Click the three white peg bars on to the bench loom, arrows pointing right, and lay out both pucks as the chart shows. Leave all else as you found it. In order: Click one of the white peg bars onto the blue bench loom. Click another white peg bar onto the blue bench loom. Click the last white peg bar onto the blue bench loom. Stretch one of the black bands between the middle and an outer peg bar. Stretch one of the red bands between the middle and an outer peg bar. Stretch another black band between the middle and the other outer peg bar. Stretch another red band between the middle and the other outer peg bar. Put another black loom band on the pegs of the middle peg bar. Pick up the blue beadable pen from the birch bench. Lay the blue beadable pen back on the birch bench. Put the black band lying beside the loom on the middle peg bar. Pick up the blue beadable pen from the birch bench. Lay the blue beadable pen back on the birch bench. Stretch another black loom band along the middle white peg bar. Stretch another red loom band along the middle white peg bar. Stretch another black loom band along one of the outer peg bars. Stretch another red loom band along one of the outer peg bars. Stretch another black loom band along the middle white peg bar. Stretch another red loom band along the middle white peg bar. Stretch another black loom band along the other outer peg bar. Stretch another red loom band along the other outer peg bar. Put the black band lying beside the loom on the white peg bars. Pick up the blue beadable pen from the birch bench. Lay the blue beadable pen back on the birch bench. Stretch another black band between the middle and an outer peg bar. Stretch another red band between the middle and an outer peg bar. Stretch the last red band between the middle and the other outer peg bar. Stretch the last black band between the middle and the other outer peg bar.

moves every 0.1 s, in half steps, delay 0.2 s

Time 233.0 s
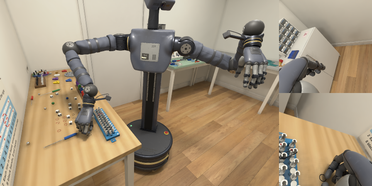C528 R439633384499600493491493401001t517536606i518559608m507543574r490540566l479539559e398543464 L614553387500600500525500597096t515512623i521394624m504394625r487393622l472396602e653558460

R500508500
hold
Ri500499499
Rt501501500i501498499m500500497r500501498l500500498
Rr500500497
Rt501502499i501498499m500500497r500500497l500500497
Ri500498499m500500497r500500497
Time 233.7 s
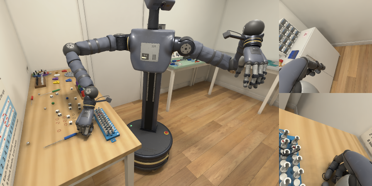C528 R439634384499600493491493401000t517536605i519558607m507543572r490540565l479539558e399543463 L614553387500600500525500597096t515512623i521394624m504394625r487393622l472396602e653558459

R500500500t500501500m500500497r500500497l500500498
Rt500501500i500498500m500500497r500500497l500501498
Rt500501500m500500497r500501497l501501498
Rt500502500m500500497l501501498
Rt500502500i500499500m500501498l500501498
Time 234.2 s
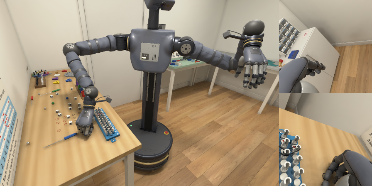C528 R440635384499600493491493401000t518538605i519555606m507544567r490540560l479540554e399543463 L614553387500600500525500597096t515512623i521394624m504394625r487393622l472396602e653558459

Rt500502500i500498500m500501498r499501499
Rt500502502i500497502m499500509r500499507l500498507
Rt500502502
Rt499503501i500496500
Rt500504500i501495499
Rt500505499
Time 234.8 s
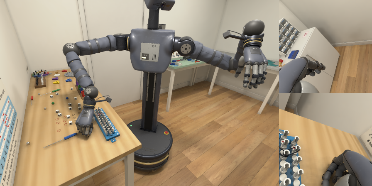C528 R440634384499600493491493401000t517541607i519553608m506543574r490540566l479539560e399543463 L614553387500600500525500597096t515512623i521394624m504394625r487393622l472396602e653558459

hold
Rt500506499
Rt501502498i500498498
R500502502t501504497i500495497m500500498r500500499l500501498
R500498502m500500497r500500497l501500497
R500488500m500500497l501500497
R500480500m500500497r500500497l500500497
R502468500i501496498m500500497r500500497l500500498
R504460501m500500497r500501498l500501498
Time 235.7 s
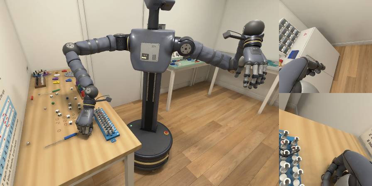C528 R439633384499600493491493401000t517541607i519552608m506544571r491540563l479539557e398542464 L613553387500600500525500597096t515512623i521394624m504394625r487393622l472396602e653558459

R508452501m500500497
R514452499i500497498m500500499r499501499e498470500
R516458497e500472498
R514468499t500504498r500501500e501480496
R508482501
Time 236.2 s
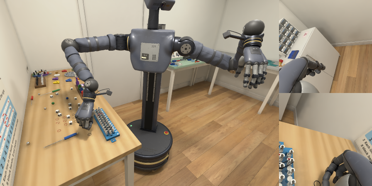C528 R442621384499600493491493401000t517541607i519552608m506544567r490541560l479540555e397535464 L614553387500600500525500597096t515512623i521394624m504394625r487393622l472396602e653558460

Rt501503498i501497498
Rt501503498
hold
R500502500t500502498i500498498
R498512500
R494524499
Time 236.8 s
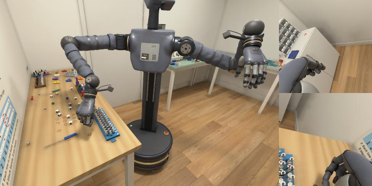C528 R443618384499600493491493401000t517541607i520552608m506544568r490542560l479540555e397534464 L614553387500600500525500597096t515512623i521394624m504394625r487393622l472396602e653558459

R488542500t500500499i500500499m500500502r499499501l500500501
R484552501t500496500i500504500m500499504r499500502l500499503
R484548501t500494500i499507500m500500505r500500502l501498503
R490534500i499506501m500499504r500500502l501499503e504518497
R496516501m500500502r500500502l500500502e502504498
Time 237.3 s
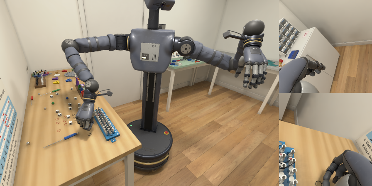C528 R440628384499600494491494401000t517539606i519555607m506543571r490541562l478539557e398540464 L614553387500600500525500597096t515512623i521394624m504394625r487393622l472396602e653558459

R498502502m500500501r500500502
R499494504r500500502l500500501
R499490504
R501492504t500501501r500499501
Rr500499501
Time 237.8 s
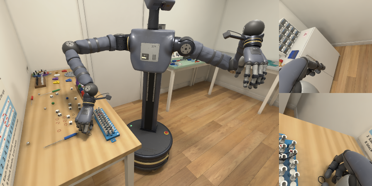C528 R439630384499600493491493401001t517535606i518559608m506543574r490541565l479539559e398540464 L614553387500600500525500597096t515512623i521394624m504394625r487393622l472396602e653558459

hold
hold
R500506500
R500512500
R500516500498502498500
R500518498
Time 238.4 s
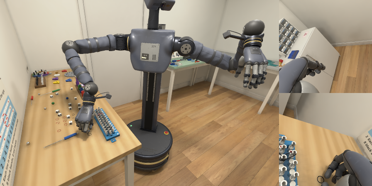C528 R439630384499600493491493401001t517536607i518559608m506543574r490540566l479539559e398541464 L614553387500600500525500597096t515512623i521394624m504394625r487393622l472396602e653558459

R498518498
R500514500
R500508500
R500506500
R500506500t501500500
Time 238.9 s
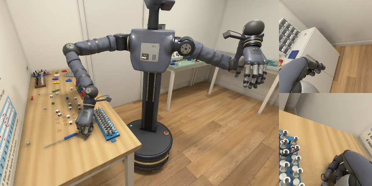C528 R439634384499600492490492401000t517536607i518559608m506543574r490540566l479539559e398544464 L614553387500600500525500597096t515512623i521394624m504394625r487393622l472396602e653558459

hold
Rt501499500i500500499
Rt501501499i501498498m500500499r500500498l500501499
Ri501497498m500500497r500500497l501500498
R500502502t501502499r500500497l501500497
R500500500t501500500i500498500m500500497r500500497l501500497
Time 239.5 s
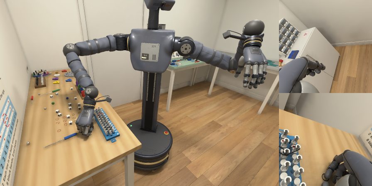C528 R439635384499600492490492401000t517537605i519558606m506543573r490540564l479539558e398544464 L614553387500600500525500597096t515512623i521394624m504394625r487393622l472396602e653558459

Rt500501500i500498500m500500497r500500497
Rm500500497r500500497l500500498
Rt500501500i500498500m500500497r500500497l500501498
Rt500502500m500500497r500501498l500501498
Ri500498500r500501498
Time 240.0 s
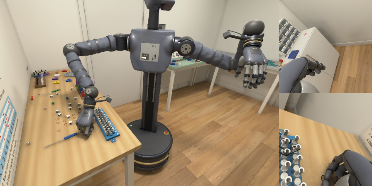C528 R439635384499600492490492401000t518538605i519555606m506543568r490540560l479539555e398544464 L614553387500600500525500597096t515512623i521394624m504394625r487393622l472396602e653558459

Rt500502502i500497502m500500508r500500507l500499506
Rt499502502
Rt499503501i500496500
Rt500504500i501495499
Rt500504500
hold
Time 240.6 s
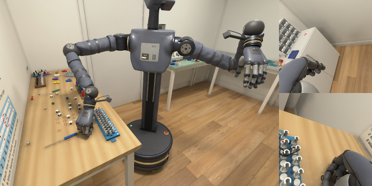C528 R440634384499600492490492401000t517541607i519551608m506543574r490540566l479539560e398544464 L614553387500600500525500597096t515512623i521394624m504394625r487393622l472396602e653558459

Rt500505499
Rt500501499i500498499
Rt501504497i500496497m500500498r500500499l500500499
Rt501505497i501495497m500500497r500500497l501500497
Ri501495497m500500497
Rm500500497r500500497l501501497
Rm500500497r500500497l500500497
Rm500500497r500500497
Rm500500497r500500497l500500498
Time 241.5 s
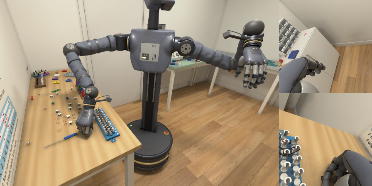C528 R440634384500600492490492401000t517542607i519551608m507544571r490540563l479540556e398544464 L614553387500600500525500597096t515512623i521394624m504394625r487393622l472396602e653558459

Rm500500497l500501498
R498500502t501504498i501496498m500500497r499501498
R498496502m500501498l500501499
R500488500r500502499
R502478500r500501500
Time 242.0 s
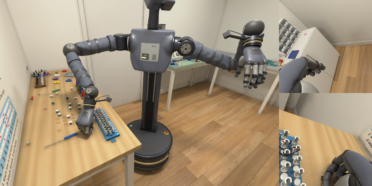C528 R439634384499600492490492401000t517542607i519551608m507544566r490540559l479540553e398544464 L614553387500600500525500597096t515512623i521394624m504394625r487393622l472396602e653558459

R504468499m500500501l500500501e498472498
R506458499r500500501e498466498
R514452497i500497498e498472500
R518452499m500500501e498472500
R520460500e501476496
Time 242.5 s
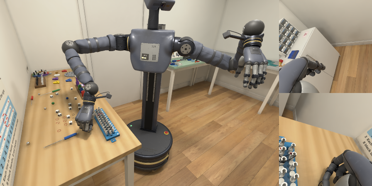C528 R440626384499600492490492401000t517542607i520551608m507544566r490542559l478541553e397538465 L614553387500600500525500597096t515512623i521394624m504394625r487393622l472396602e653558460

R518470499e503482493
R512484498e502492498
Rr500500501l501500501
hold
hold
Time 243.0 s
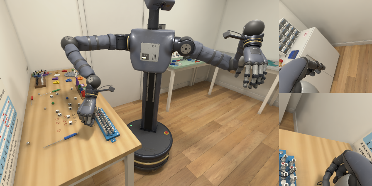C528 R445618384499600492490492401000t517542607i519551608m507544567r490542559l478541554e398534464 L614553387500600500525500597096t515512623i521394624m504394625r487393622l472396602e653558459

hold
R491518494
R479538486
R472556483
R470560483
